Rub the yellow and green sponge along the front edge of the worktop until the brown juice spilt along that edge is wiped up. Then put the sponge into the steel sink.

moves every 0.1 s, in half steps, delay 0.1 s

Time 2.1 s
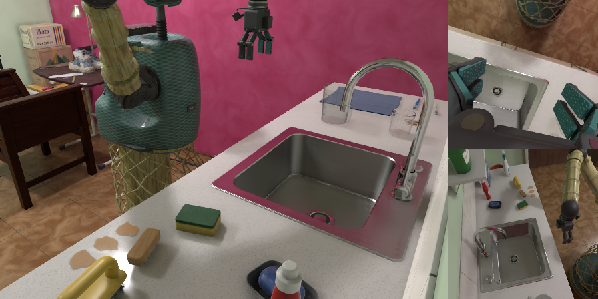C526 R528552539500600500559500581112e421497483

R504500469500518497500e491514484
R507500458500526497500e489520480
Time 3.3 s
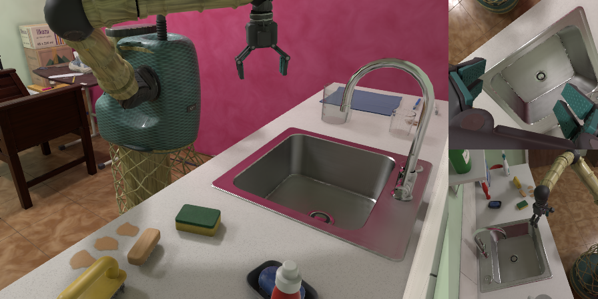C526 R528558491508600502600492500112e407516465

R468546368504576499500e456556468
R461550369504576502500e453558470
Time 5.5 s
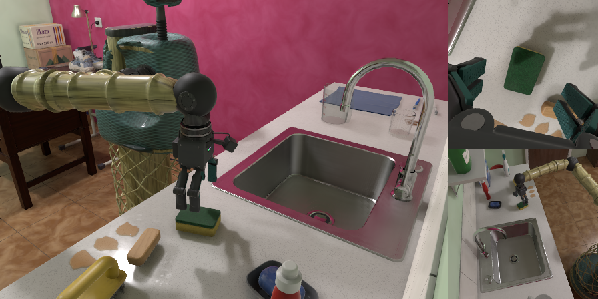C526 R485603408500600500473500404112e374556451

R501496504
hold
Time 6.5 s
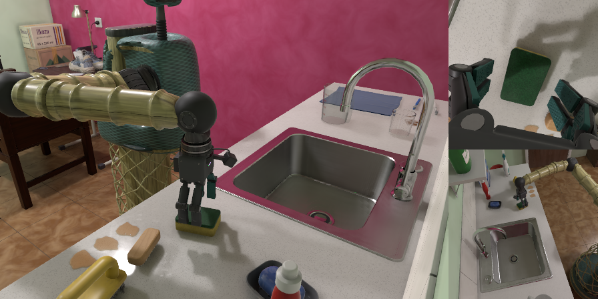C526 R485614408500600500473500404094e373559451

R500520503500500500460
R500506500499500499468
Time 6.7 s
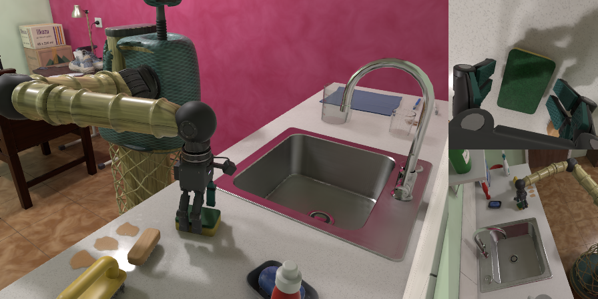C526 R485619408500600500473500404084e373560450

R500500500
hold
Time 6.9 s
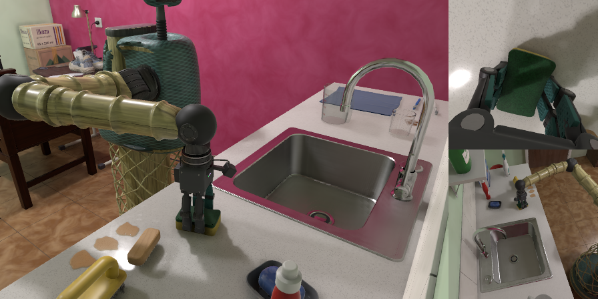C526 R485619408500600500473500404055e373560450

hold
hold
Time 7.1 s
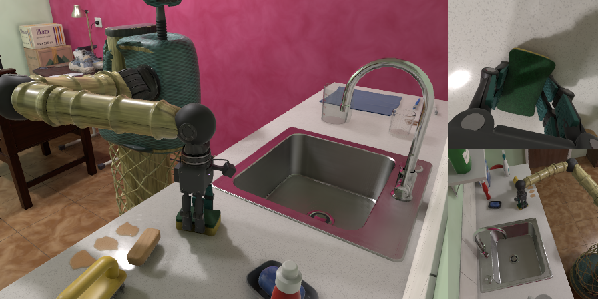C526 R485619408500600500473500404054e372560450

hold
hold
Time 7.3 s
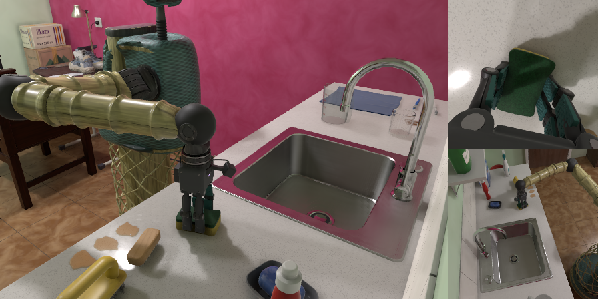C526 R485619408500600500473500404053e372560450

R493482504500502500500
R483460508500504500500
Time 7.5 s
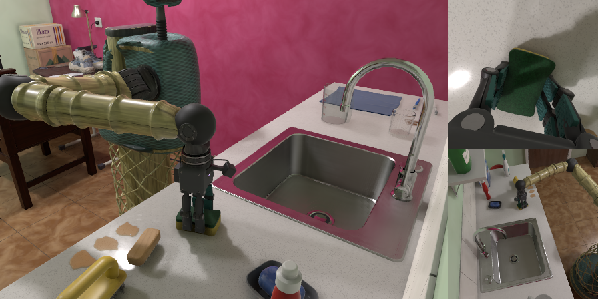C526 R485619408500600500473500404053e372560450

R464448517500512500500
R447450525501520501500
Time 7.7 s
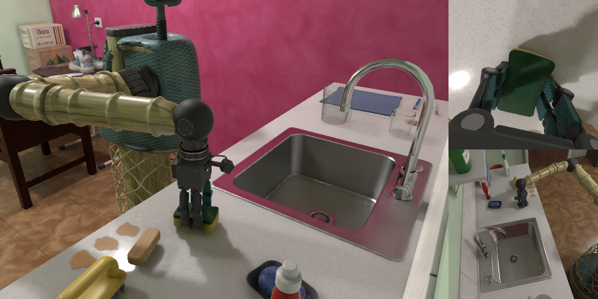C526 R483616409500600500471500404053e370560451

R430470530501526501500
R420490532500528500500
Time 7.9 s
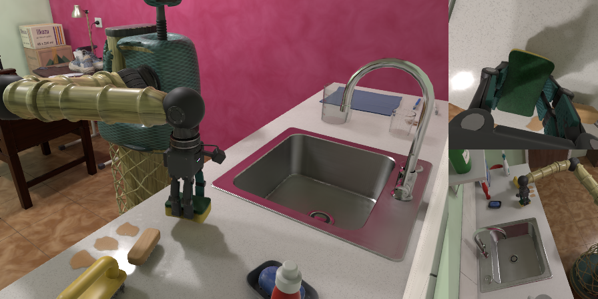C526 R478610411500600500464500407053e365561453

R418508533500528500500
R424518533501526501500
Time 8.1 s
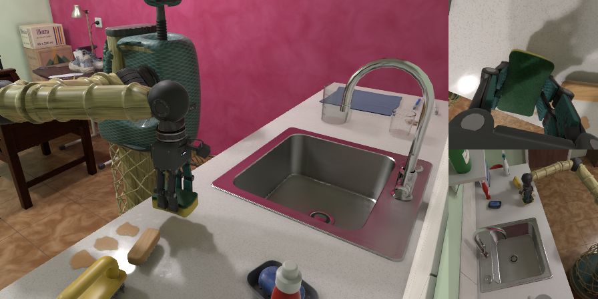C526 R469609415501600499455500411053e357567455

R438522528501520501500
R456520520501514501500
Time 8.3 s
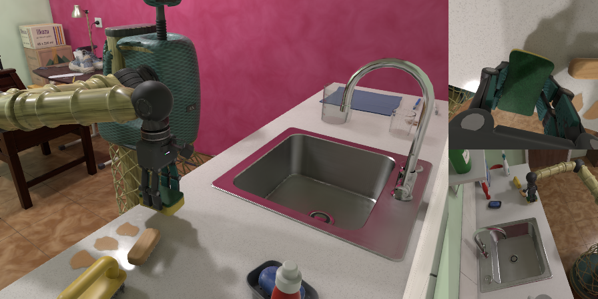C526 R461611418501600499446500416053e349574457

R476510512
R493502507
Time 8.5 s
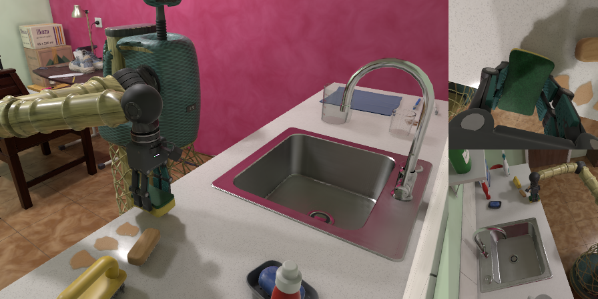C526 R456613420501600499442500419053e344580459

hold
hold
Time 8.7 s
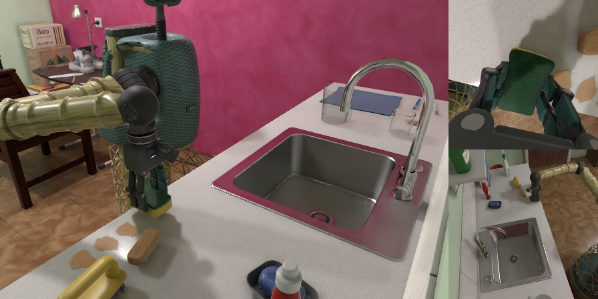C526 R455614420501600500441500419053e344581459

hold
R492512488
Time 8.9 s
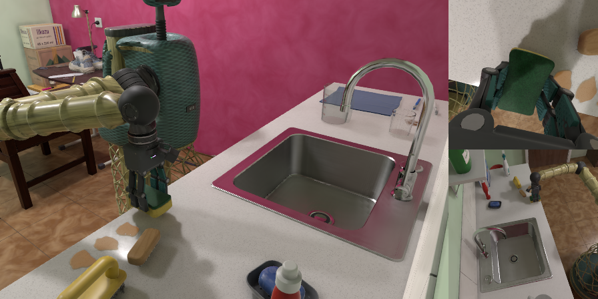C526 R455613421500600500441500419053e344580459

R480524473
R471530464
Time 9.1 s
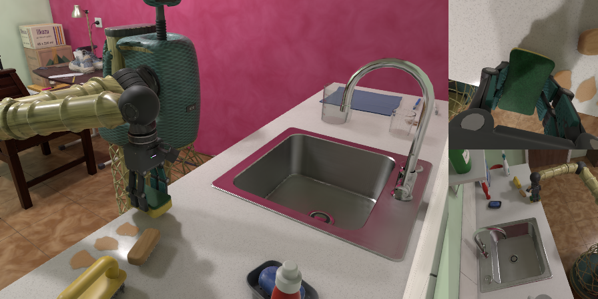C526 R455613420500600500441500419053e343581459

R469528458
R465518451
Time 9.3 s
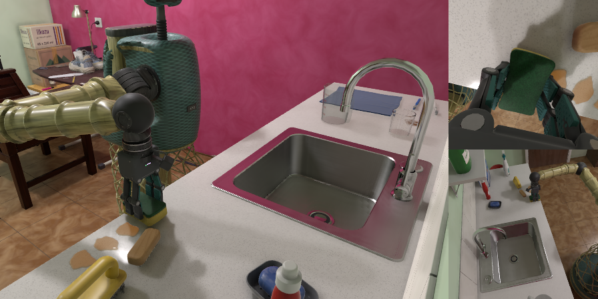C526 R451617416500600500441500419053e342583460

R459506442
R454504436
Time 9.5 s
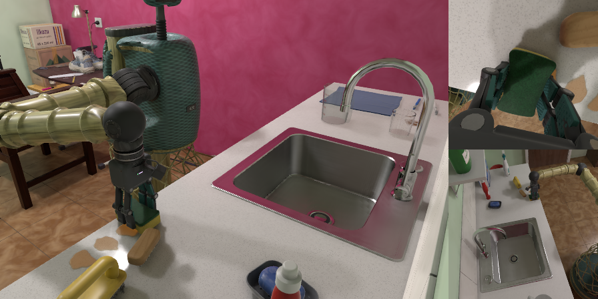C526 R447619411501600500442501419053e341585461

R451504433
R448504431
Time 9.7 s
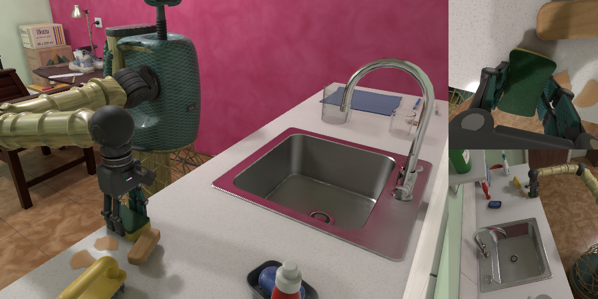C526 R443619404500600500441501419053e340586461

R451504431
R452502432
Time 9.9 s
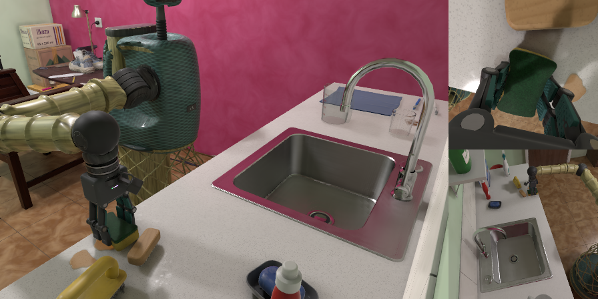C526 R437620397501600501441501419053e339587461

R451502433
R450502432
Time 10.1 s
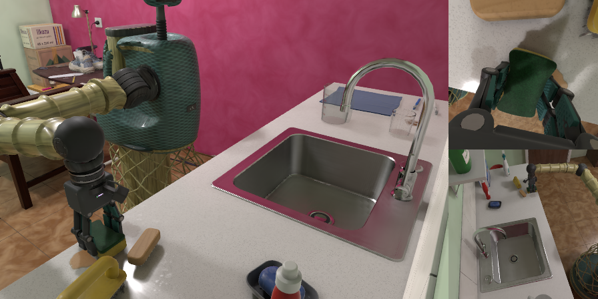C526 R432620389501600501441501419053e339587461

R451502431
R454502436
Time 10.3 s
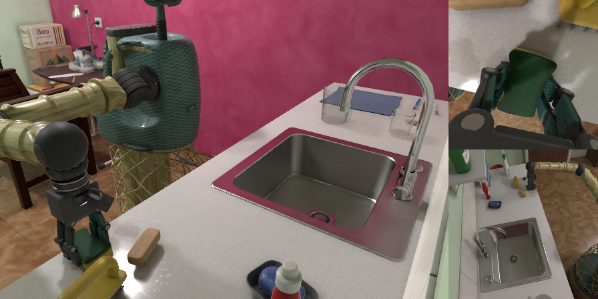C526 R427620382501600501441501419053e340587461

R465502451
R493502490
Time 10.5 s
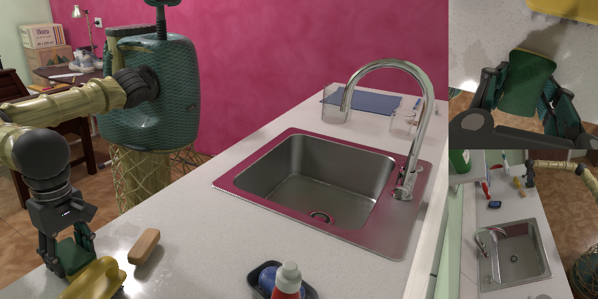C526 R422620375501600501441501419053e341585461

R522502529
R541500555
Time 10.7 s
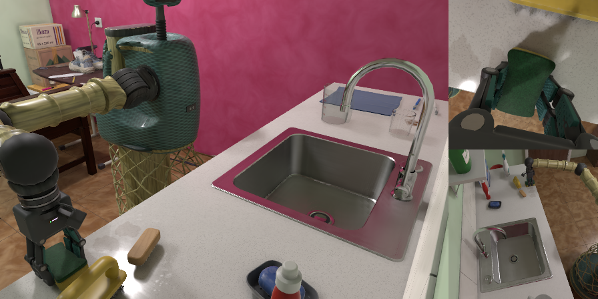C526 R419620372501600501441501419053e341585460

R550500568
R553500574
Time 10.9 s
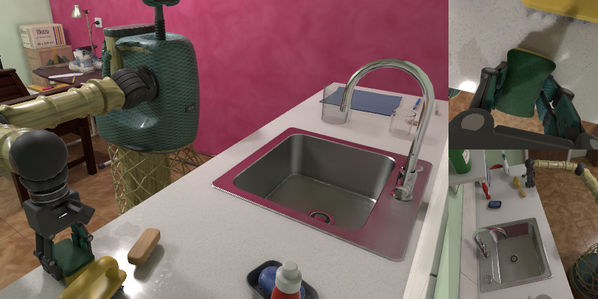C526 R423620377500600500441500419053e340586461

R554498575
R556498577
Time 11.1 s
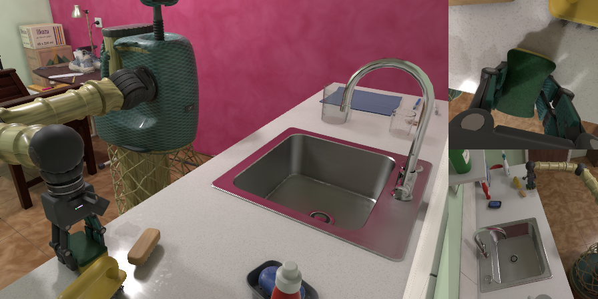C526 R428620383500600499441500419053e339587461

R556500577
R554500575
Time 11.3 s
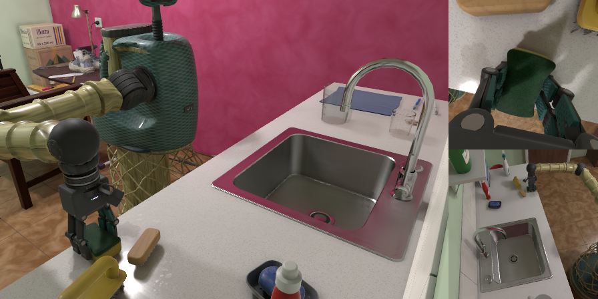C526 R433620390500600499441499419053e339587461

R552500572
R552502569
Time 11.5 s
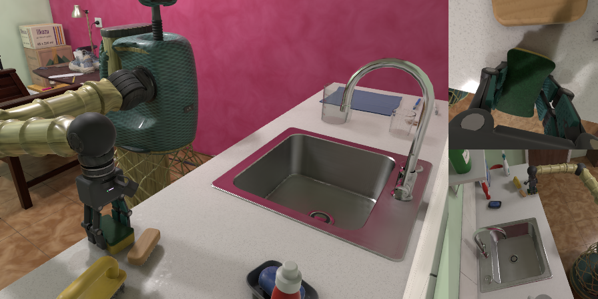C526 R438620398500600499441499419053e340586461

R550504568
R548504565
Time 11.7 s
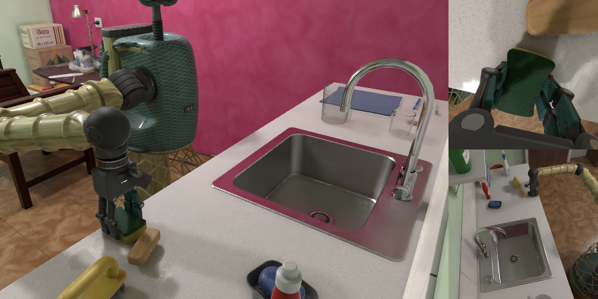C526 R443619405500600499441499419053e341585461

R546504564
R539506556
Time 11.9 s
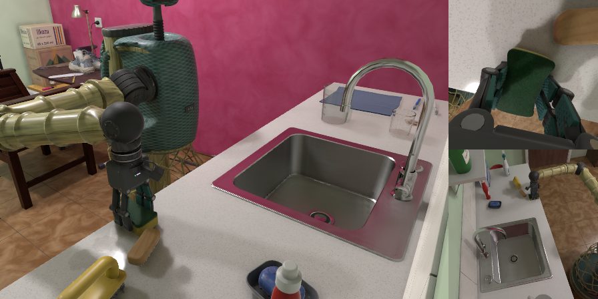C526 R448619412500600499441499419053e342583460

R531506545
R518506525
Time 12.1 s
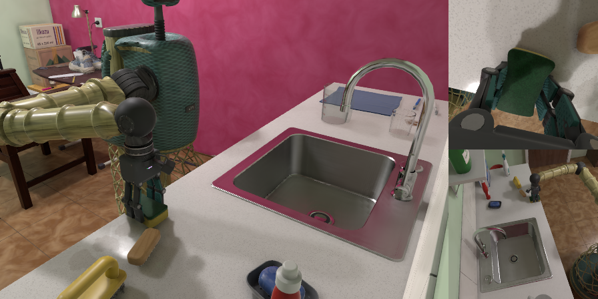C526 R453619419499600499441499419053e343582459

hold
hold
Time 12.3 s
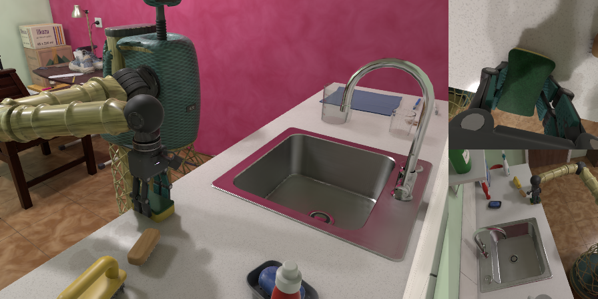C526 R456619423499600499441499419053e343581459

hold
hold
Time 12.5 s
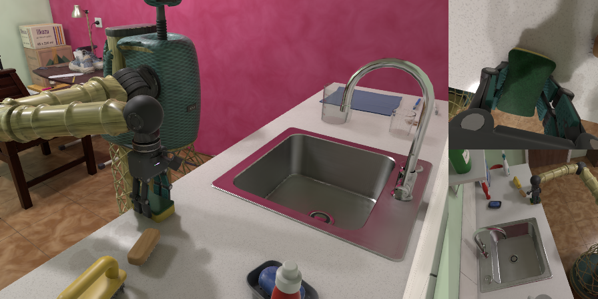C526 R455620422500600500441500419053e343582459

hold
R517480509
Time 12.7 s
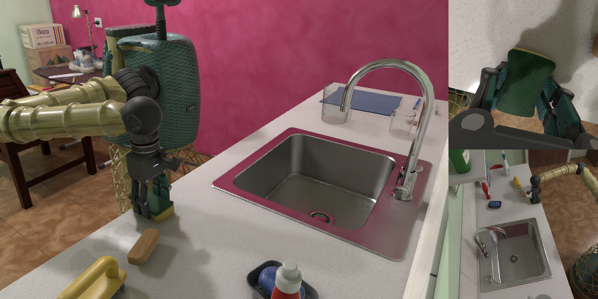C526 R455620422500600500441500419053e343582459

R535460517e527466488
R559444530e546450482
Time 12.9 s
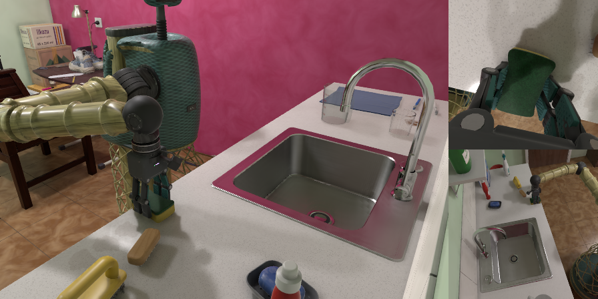C526 R457618422500600500441500419053e344580459

R577440540
R591448547
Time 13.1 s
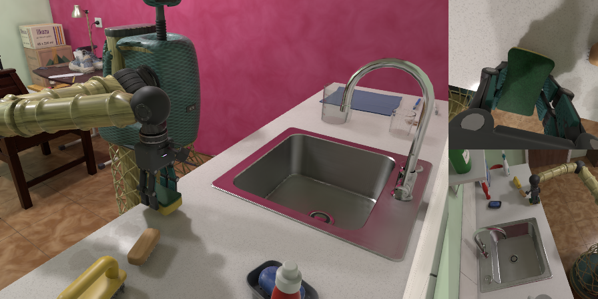C526 R462613424500600500441500419053e348575457

R598464551
R600482554
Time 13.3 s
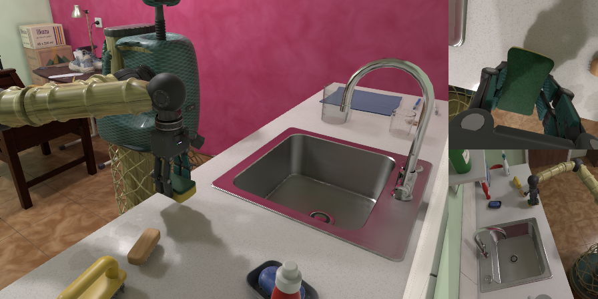C526 R471607429500600500441500419053e356567455

R600494551
R599498550
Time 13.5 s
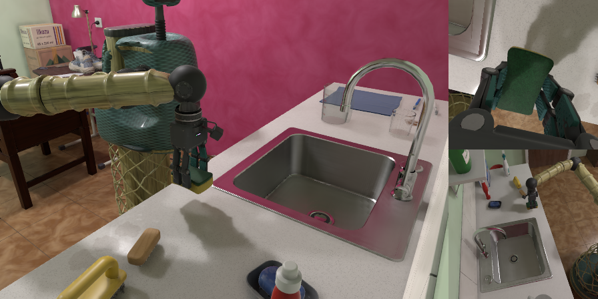C526 R482605434500600500441499419053e365559453

R596502547501500499500
R595502542
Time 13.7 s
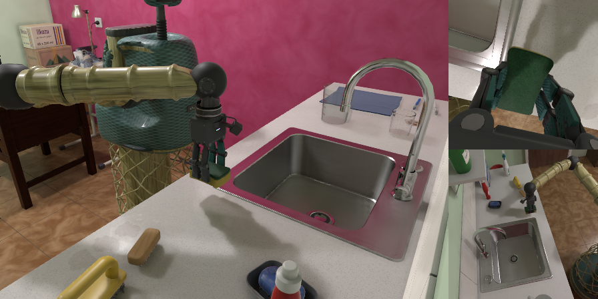C526 R493605440499600499441499419053e374553452

R598502545
R600500548
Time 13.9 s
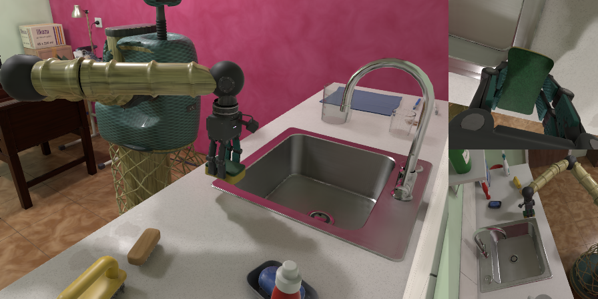C526 R503605444499600500441500419053e384548451

R599504550e595472501
R596516547e595482501
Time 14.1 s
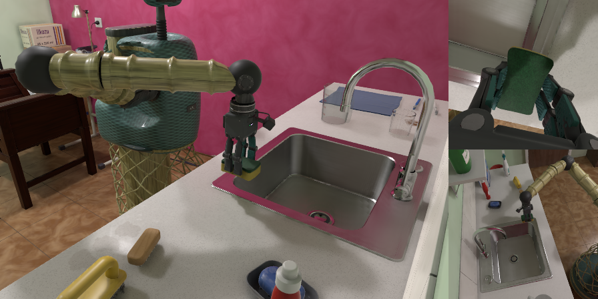C526 R514605450499600500441500419053e394543452

R592534545
R582554541
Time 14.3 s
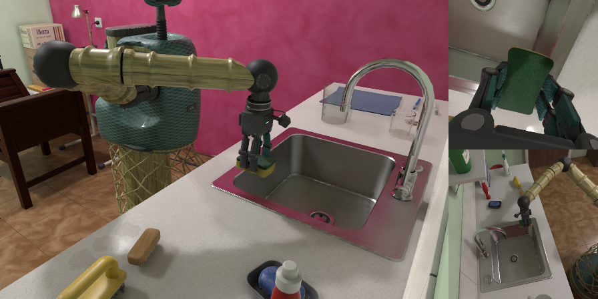C526 R524607455499600500441499419053e405541452

R571570535
R550588524
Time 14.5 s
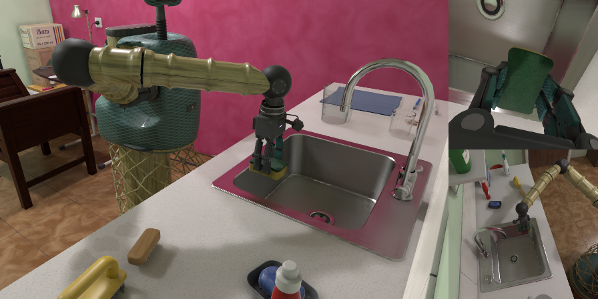C526 R534612459499600500441500419053e415540452

R532602514
R517608506
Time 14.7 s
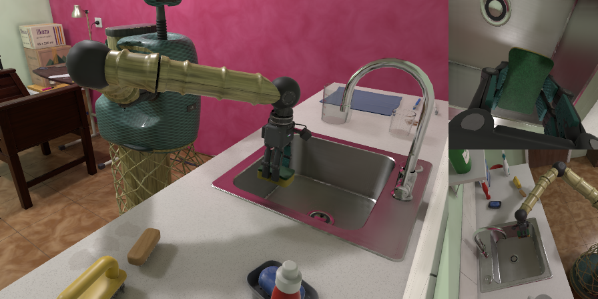C526 R540621462499600500441499419053e422542452

R506608503
R500606500e515548486
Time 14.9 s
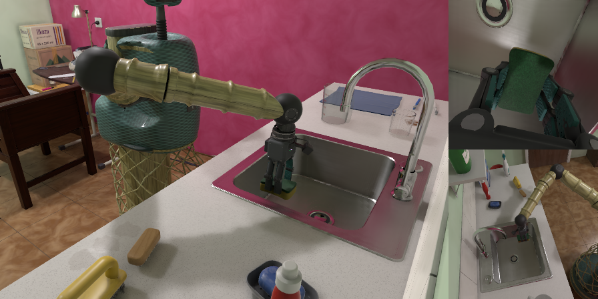C526 R542633463499600500441500419053e427545451

R499602499
R499584499
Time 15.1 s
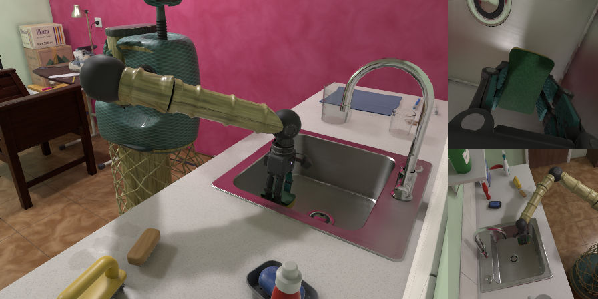C526 R542644463499600500441500419053e429550450

R500560500
R499544501
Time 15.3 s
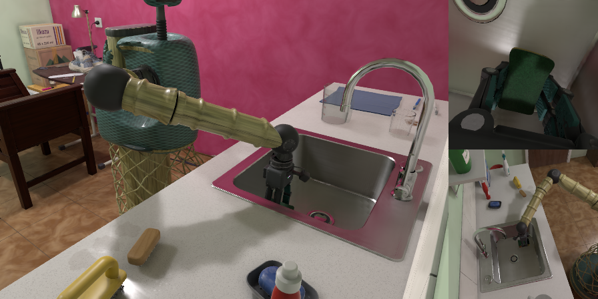C526 R542654463499600500441500419053e431554449

R497534500
R499520499
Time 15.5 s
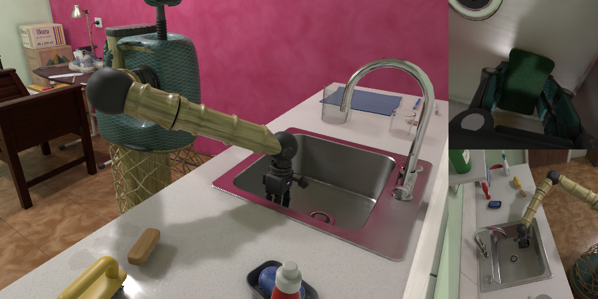C526 R542659463500600500441500419053e432556449

R500506500
hold
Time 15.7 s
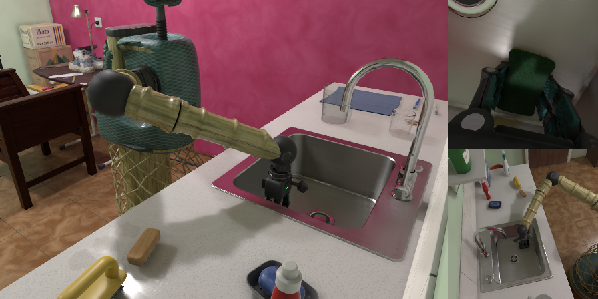C526 R542661463500600500441500419053e432557449

hold
R500500500500500500531
